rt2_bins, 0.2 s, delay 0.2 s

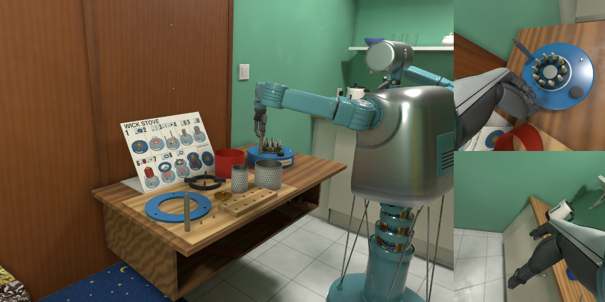R 423 -521 283, 0 0 -100, 88 -48 0, 96, tips 15 -12 123, 21 106 124, 4 106 125. L 576 247 168, -35 14 -93, -86 34 37, 13, tips 16 -31 124, 22 -59 125, 4 -59 125. Base. Camera -561 1283 538, 77 -56 -29, -58 -81 2

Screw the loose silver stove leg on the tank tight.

0 128 128 128 128 128 128 0 128 128 128 128 128 128 128 128 128 127 128 128 128 129 43 255 128 128 128 128 128 128 128 128 128 128 128 128
